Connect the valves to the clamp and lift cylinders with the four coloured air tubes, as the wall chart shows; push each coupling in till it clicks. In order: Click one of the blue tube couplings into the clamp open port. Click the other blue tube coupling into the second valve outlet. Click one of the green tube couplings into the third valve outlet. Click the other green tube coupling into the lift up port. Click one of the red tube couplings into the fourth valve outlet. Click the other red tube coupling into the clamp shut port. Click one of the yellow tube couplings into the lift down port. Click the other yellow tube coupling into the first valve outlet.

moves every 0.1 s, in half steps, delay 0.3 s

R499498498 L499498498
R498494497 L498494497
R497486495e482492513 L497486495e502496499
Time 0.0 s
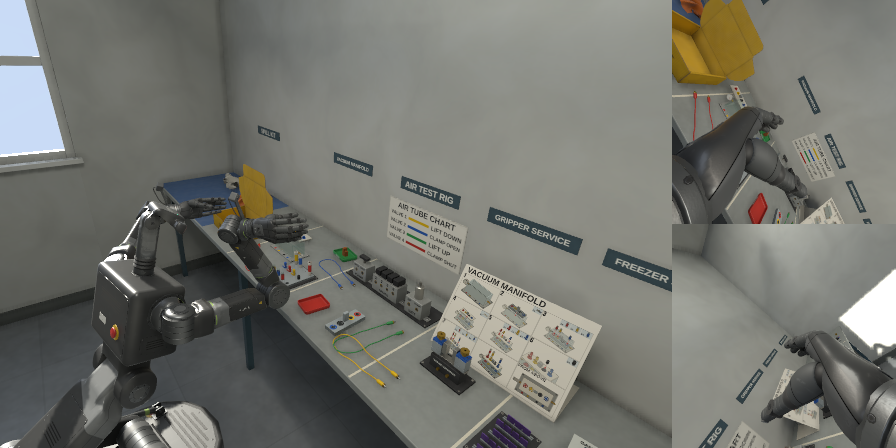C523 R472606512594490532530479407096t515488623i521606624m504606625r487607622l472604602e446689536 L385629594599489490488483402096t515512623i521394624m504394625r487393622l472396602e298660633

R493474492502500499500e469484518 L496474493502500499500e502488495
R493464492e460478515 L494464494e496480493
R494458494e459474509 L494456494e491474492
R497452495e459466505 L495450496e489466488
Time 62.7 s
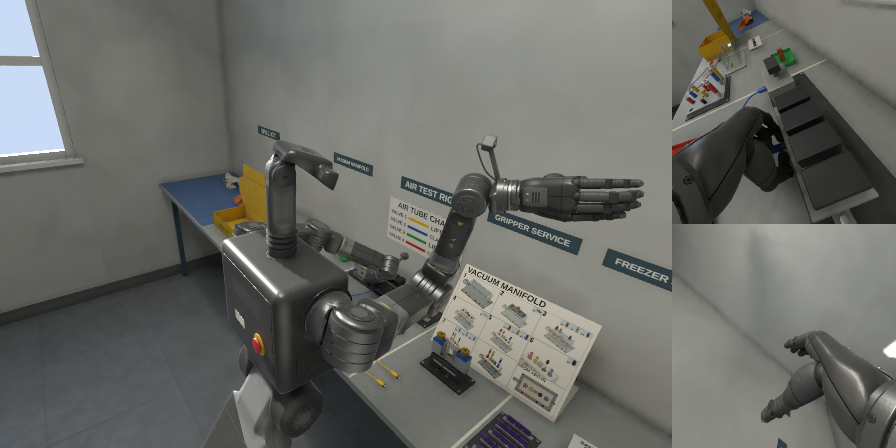C523 R617541412599490511508479403096t515488623i521606624m504606625r487607622l472604602e559627452 L549715583524595519561500421006t515468605i518437608m507456567r490458558l478459552e481637547

L497494490502502496500m500500502r500500502
L489496488504502495500r500500502l500500501
L481498488504502495500l500499501
L477500488503500494500
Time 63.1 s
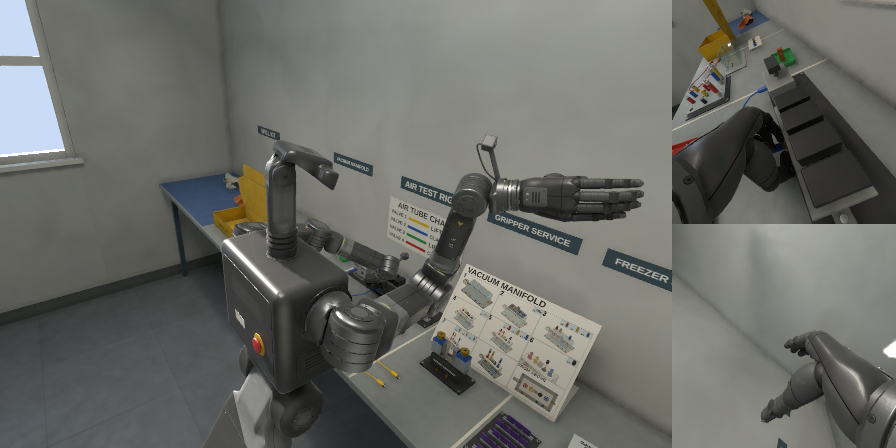C523 R617541412599490511508479403096t515488623i521606624m504606625r487607622l472604602e559627452 L549714583524595519561500421007t517469606i518437608m506457573r490460564l479462557e481637547

L477500488503502494500l500499501
L477500488504502495500
L480498488504500495500
L482498489504500495500
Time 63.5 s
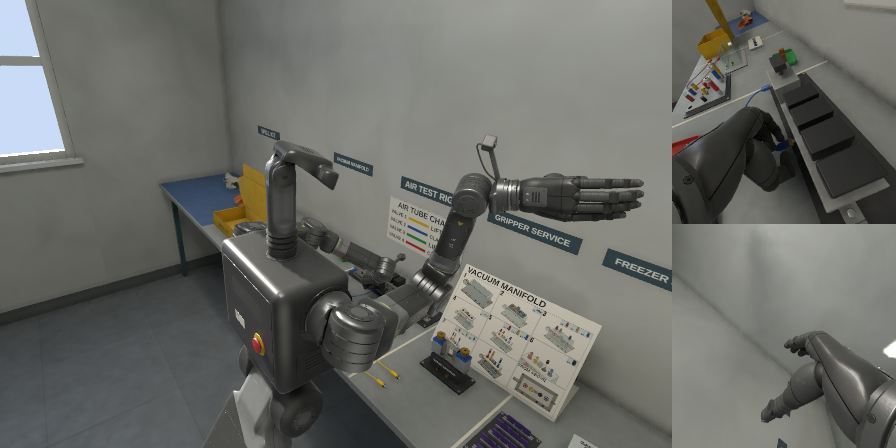C523 R617541412599490511508479403096t515488623i521606624m504606625r487607622l472604602e559627452 L546714581528594521560500420007t517469606i518437608m506457574r490460566l479461558e477637549

L485498490502500496500
L489500493502500496500
L493498495
hold
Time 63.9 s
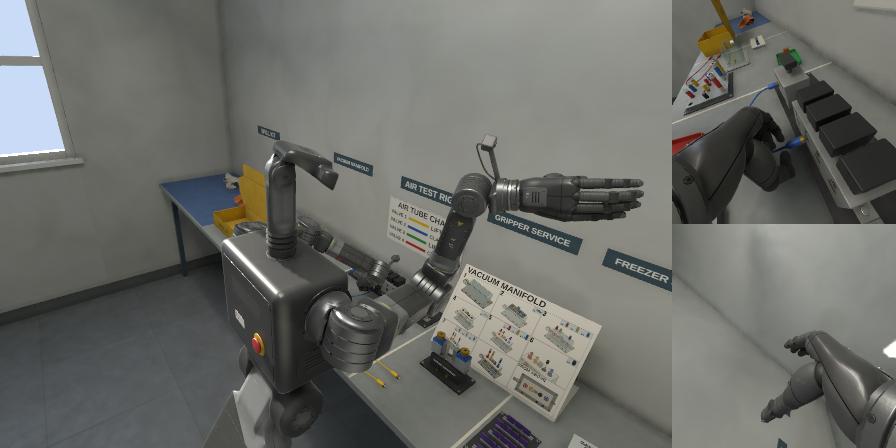C523 R617541412599490511508479403096t515488623i521606624m504606625r487607622l472604602e559627452 L542714579531592523560500420007t517469606i518437608m506457574r490459566l479461559e472637551

hold
hold
hold
hold
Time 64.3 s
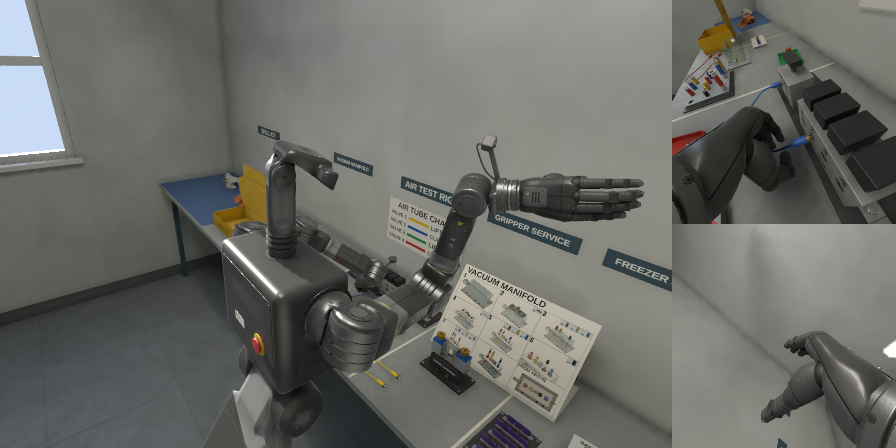C523 R617541412599490511508479403096t515488623i521606624m504606625r487607622l472604602e559627452 L541715578533591524560500420007t517469606i518437608m506457574r490460566l479461559e470637552

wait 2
L503498498t501495500i501505500
L506498499
L504498500i500505500
L502498499i500505500
Li501505500
Lt500499501i501505500
Lt500498500i501505499
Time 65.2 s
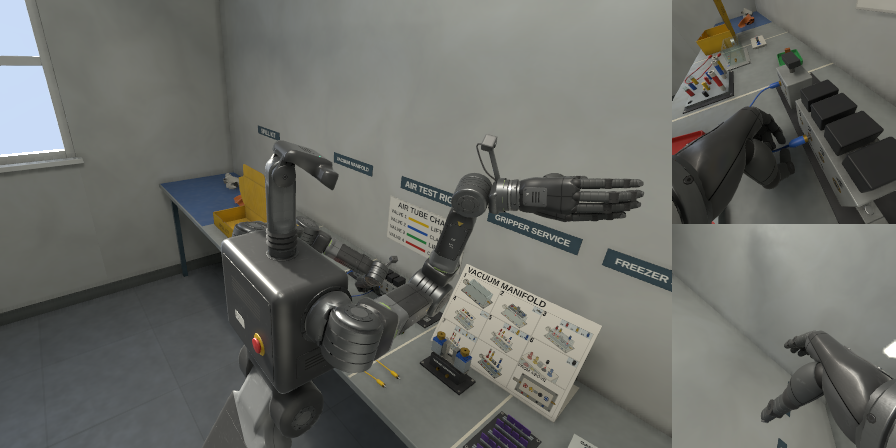C523 R617541412599490511508479403096t515488623i521606624m504606625r487607622l472604602e559627452 L542715579533591524560500420000t518464606i518442608m506456574r490459566l479461559e471637552

Lt499497500i500505499
Lt499496500i500505499
Lt500495499i501505498
Lt500495499i501502498
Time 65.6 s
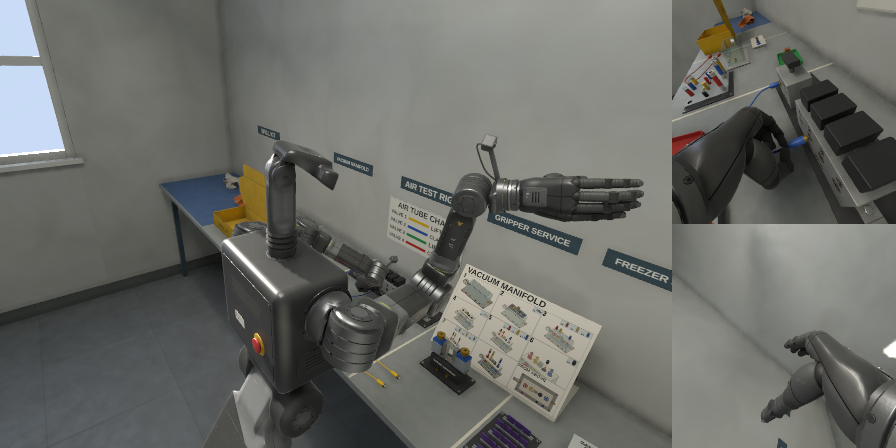C523 R617541412599490511508479403096t515488623i521606624m504606625r487607622l472604602e559627452 L542715579533591524560500420000t518463607i519447608m506456574r490460566l479461559e471637552

Lt501489493i502511492m500500499r500500499l500500499
Lt503479484i505520483m500500497r500500497l500500497
Lt504472476i506527474l501500497
Lt504473477i506526475m500500497r500500497
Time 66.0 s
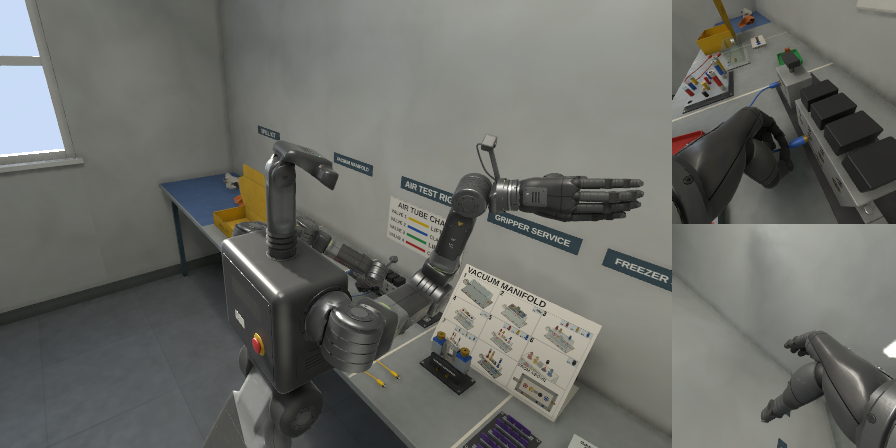C523 R617541412599490511508479403096t515488623i521606624m504606625r487607622l472604602e559627452 L542715579533591524560500420000t518461608i519448609m506456574r490459566l479461559e471637552

Lm500500497r500500497l501499498
L503496501m500500497l501499498
L504496502m500500497r500500497l500500498
L506496503m500500497l500500498
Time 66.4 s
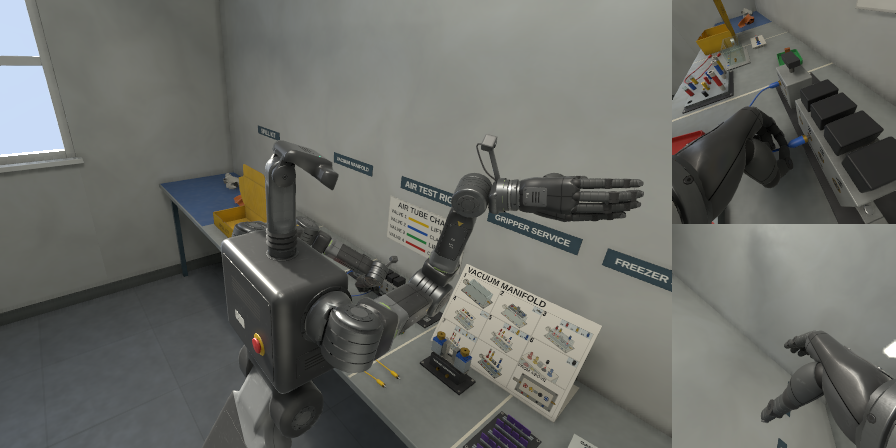C523 R617541412599490511508479403096t515488623i521606624m504606625r487607622l472604602e559627452 L542715579533591524560500420000t518460606i519448608m506456571r490460563l479461556e471637552

L507496505m500500497r500499497l500500498
L510496506500502500500m500500497l500499498
L512496505
Lm500499498r499499498l500499499
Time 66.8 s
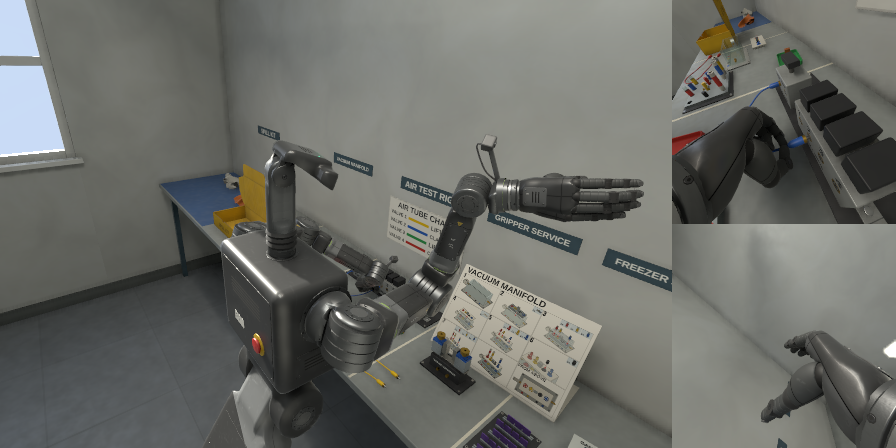C523 R617541412599489511508479403096t515488623i521606624m504606625r487607622l472604602e559627452 L542715579533591524560500420000t518460606i519448608m506456567r490460559l479460554e471637551

L512494505t505473477l500499499
Lr499499499
Lr500499499
hold
